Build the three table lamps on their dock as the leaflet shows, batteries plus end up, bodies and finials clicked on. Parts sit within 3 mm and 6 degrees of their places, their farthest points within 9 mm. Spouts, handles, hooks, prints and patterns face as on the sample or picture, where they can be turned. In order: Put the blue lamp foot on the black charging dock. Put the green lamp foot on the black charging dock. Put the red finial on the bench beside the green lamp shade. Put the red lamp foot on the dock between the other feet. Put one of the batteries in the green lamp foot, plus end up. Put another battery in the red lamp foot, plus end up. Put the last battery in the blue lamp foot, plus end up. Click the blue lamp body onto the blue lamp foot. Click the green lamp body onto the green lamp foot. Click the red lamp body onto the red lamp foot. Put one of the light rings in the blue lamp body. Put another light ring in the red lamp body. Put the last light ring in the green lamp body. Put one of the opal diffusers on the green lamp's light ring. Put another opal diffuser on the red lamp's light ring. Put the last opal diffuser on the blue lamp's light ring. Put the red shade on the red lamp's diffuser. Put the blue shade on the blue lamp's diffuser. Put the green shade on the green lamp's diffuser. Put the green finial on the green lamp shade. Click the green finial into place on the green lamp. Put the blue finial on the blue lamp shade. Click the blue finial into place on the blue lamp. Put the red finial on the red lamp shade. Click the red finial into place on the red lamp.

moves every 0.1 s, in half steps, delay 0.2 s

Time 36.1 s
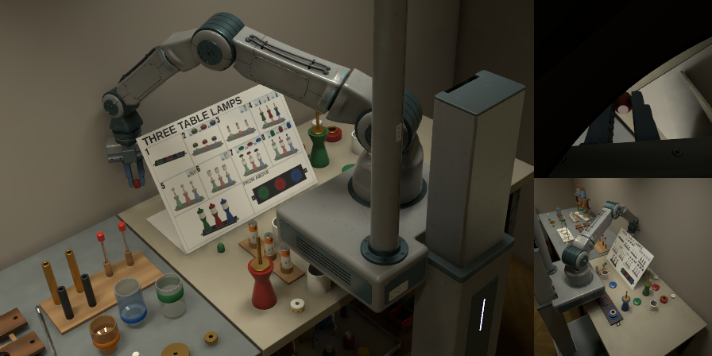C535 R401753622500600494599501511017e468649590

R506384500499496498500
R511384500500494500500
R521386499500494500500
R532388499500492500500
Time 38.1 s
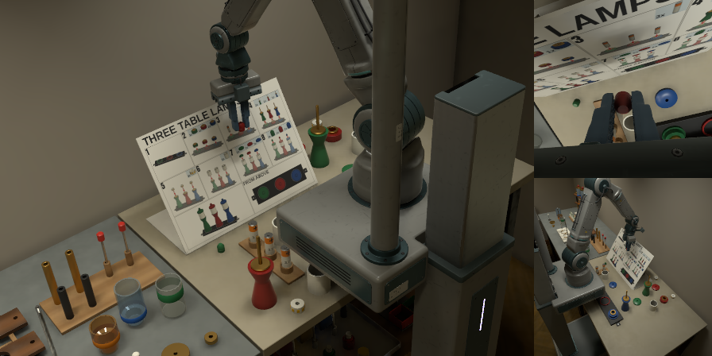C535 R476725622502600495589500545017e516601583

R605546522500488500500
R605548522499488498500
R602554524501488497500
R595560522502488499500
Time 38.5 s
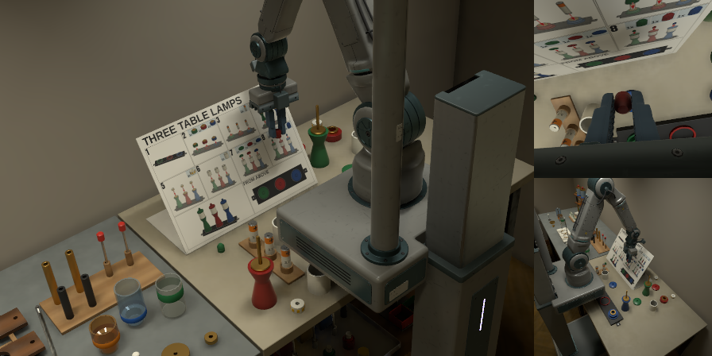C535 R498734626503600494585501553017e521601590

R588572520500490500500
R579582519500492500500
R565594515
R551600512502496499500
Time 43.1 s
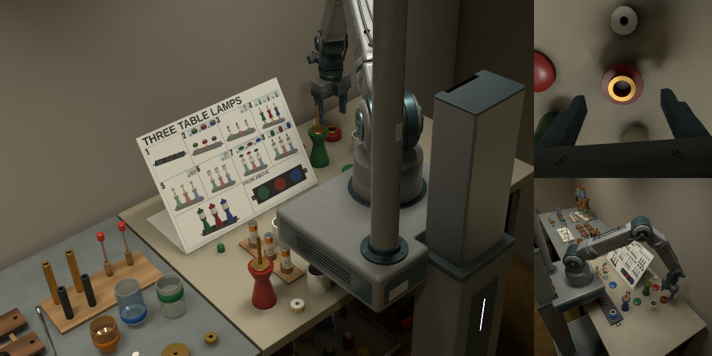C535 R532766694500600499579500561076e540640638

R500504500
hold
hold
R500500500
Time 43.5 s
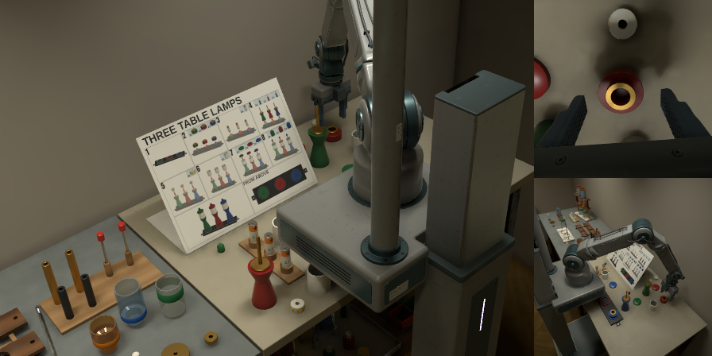C535 R532768695500600500579500561076e540642639

R500504500
R502518493
R502532489
R501540491
R501538496
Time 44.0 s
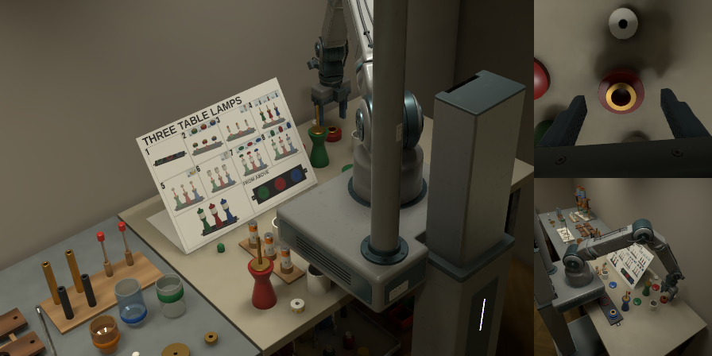C535 R532770694500600500579500561076e540643640

R500526500
R500512500
hold
hold
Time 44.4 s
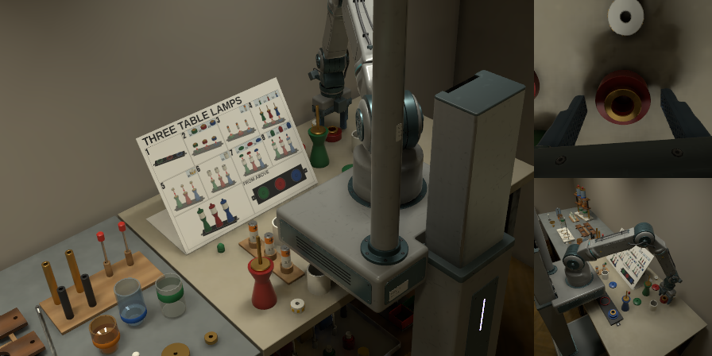C535 R532777693500600500579500561076e540647641

R500500500500500500472
hold
hold
hold
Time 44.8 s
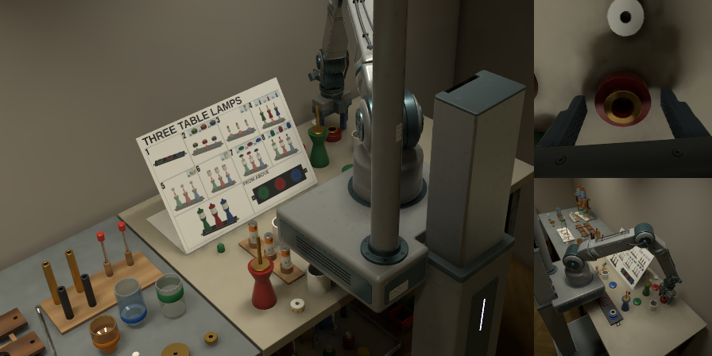C535 R532777693500600500579500561055e540647642

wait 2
R500480500500500500490
R502458495
R509430478
R518418455
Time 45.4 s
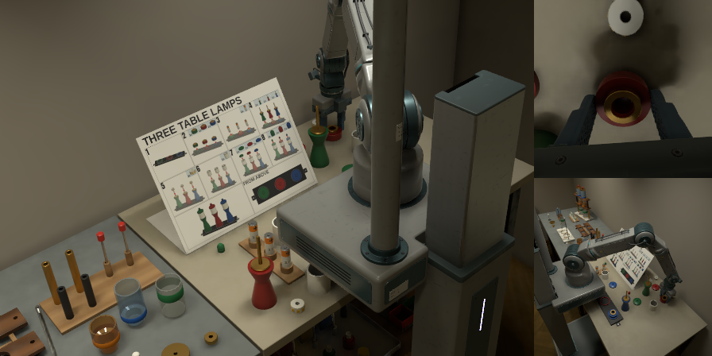C535 R532773693500600500579500561055e540644640

R529422432
R537440413
R537458400
R530468394
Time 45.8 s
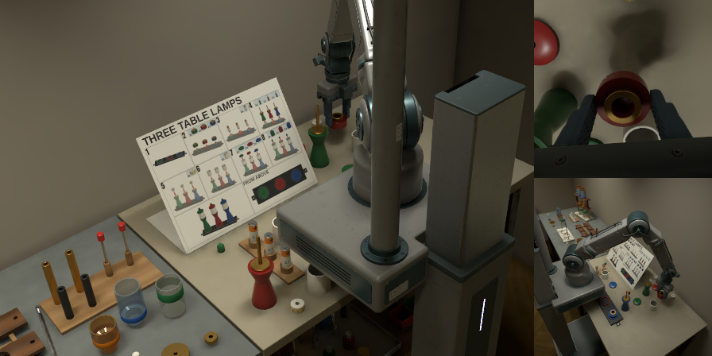C535 R538759680500600500579500561055e544628630

R516472390
R499474388499500498500
R477474392
R458474398
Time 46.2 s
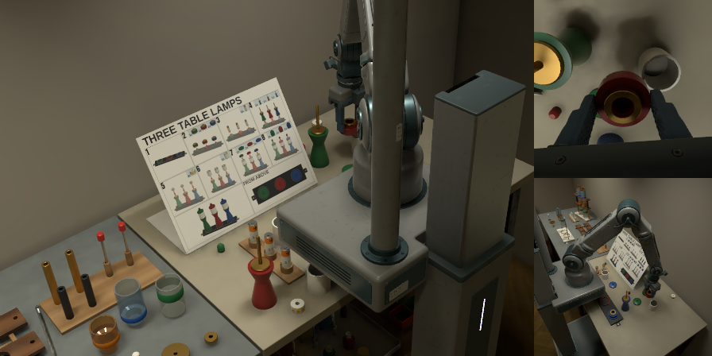C535 R541753658500600500580500561055e546615619

R447482409
R444490420
R456502441
R471508461
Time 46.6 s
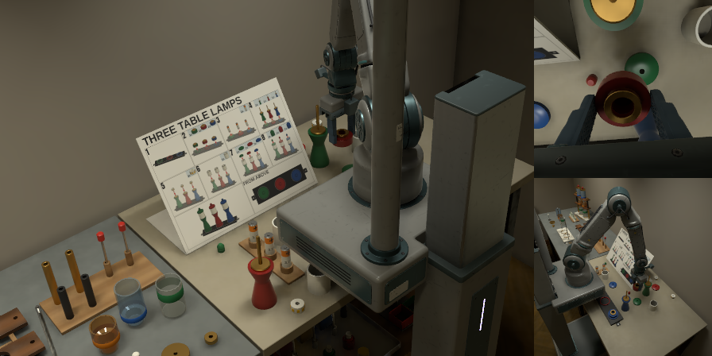C535 R531749639500600501580500561055e538608609

R486510479
R493506492
hold
hold
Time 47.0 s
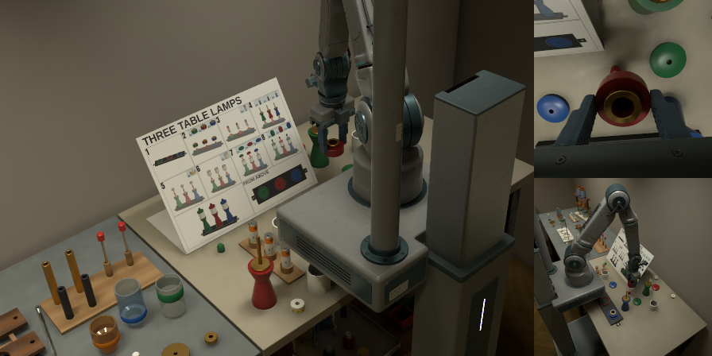C535 R527751634500600500580500561055e534608608

hold
B499500500
B492500500
B478500500
B462500500
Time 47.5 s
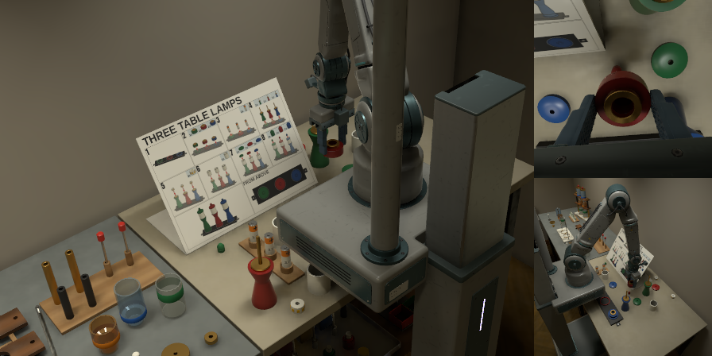C535 R527751634500600500580500561055e535608608

B449500499
B441500499
B438500499
B440500499
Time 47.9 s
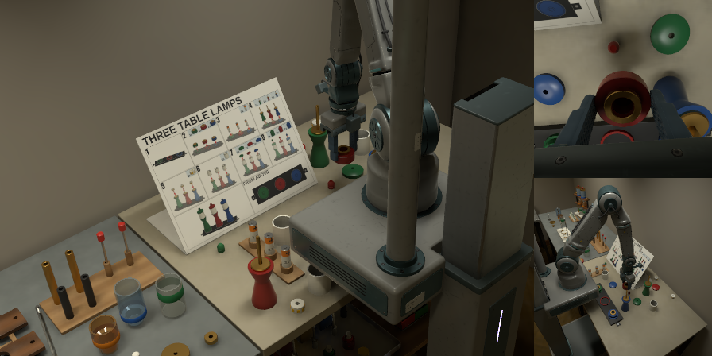C535 R537751621500600500580500561055e546608593

B447500499
B458500500
B473500500
B489500500
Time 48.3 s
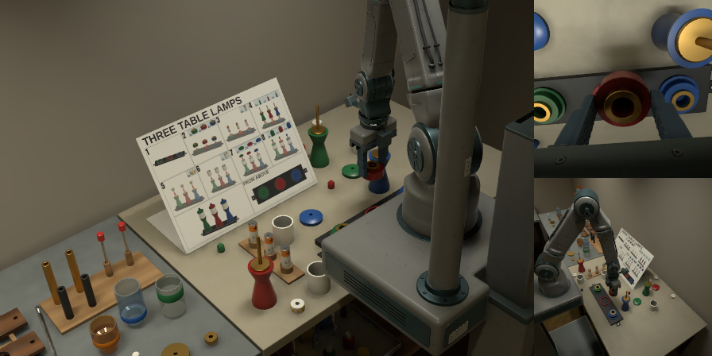C535 R552751602500600500580500560055e560608575

hold
hold
hold
R501498497
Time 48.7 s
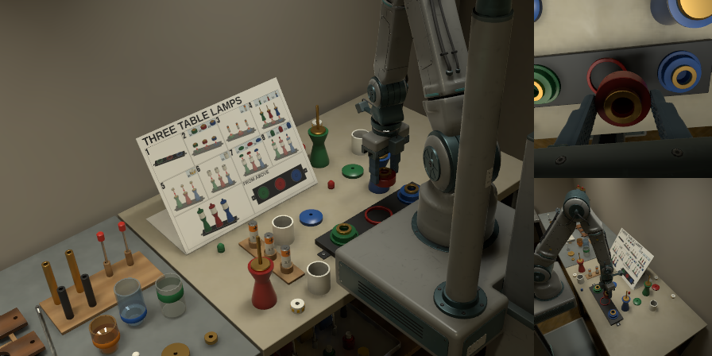C535 R554751599500600500580500560055e561608573

hold
hold
R493512487
R488530477
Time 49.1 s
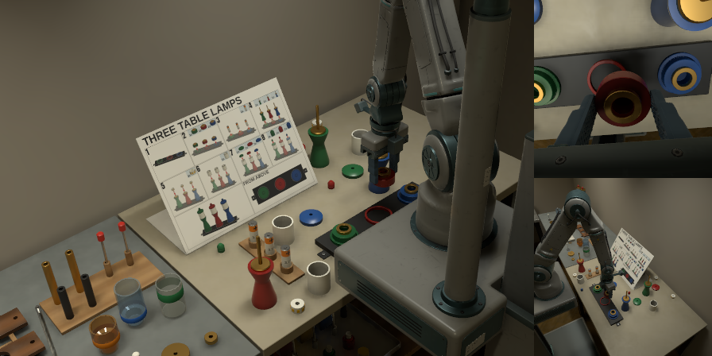C535 R554751599500600500580500560055e561608573

R484556472
R486572477
R492566484
R497546491
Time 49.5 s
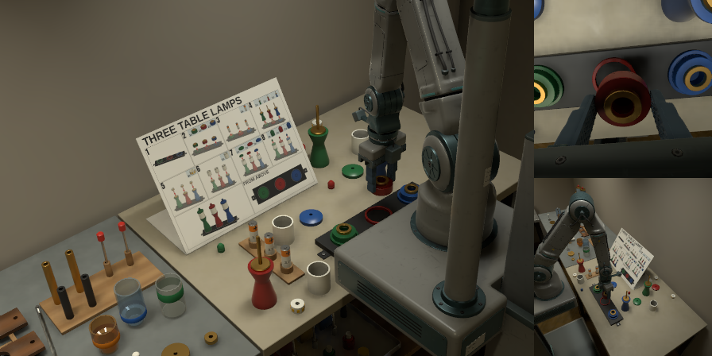C535 R552759594500600500580500560055e555615581

R501524496
R499510498
R500502500
hold
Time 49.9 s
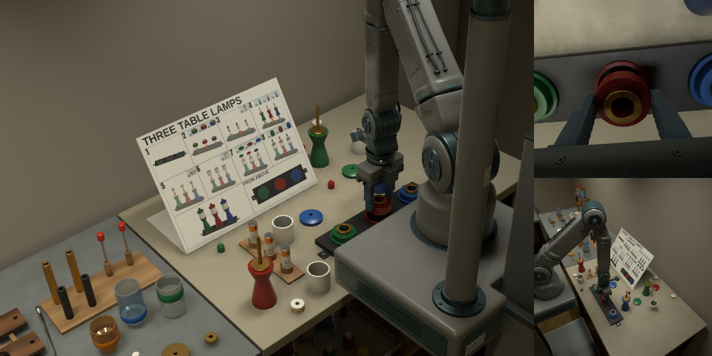C535 R551768593500600500580500560055e553621586

hold
R499508498
R499516498
R499518498
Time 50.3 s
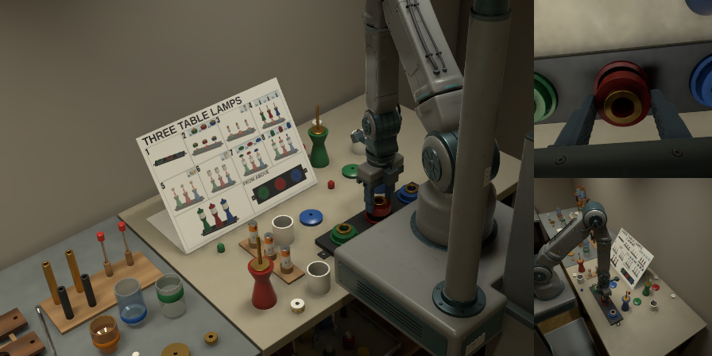C535 R551768592500600500580500560055e553622587

R500514500
R500512500
R500512500
R500508500
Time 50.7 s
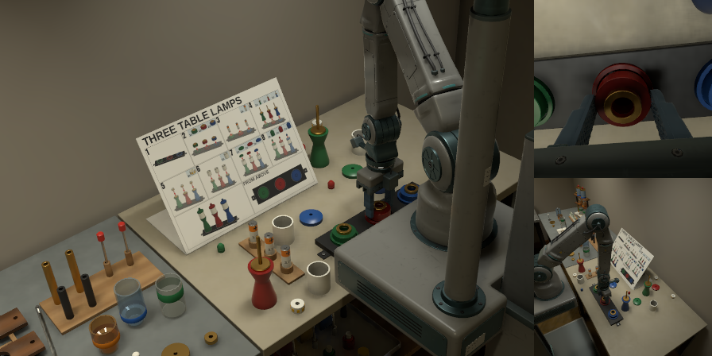C535 R551772592500600500580500560055e552625589

R500504500
hold
hold
R500502500500500500515
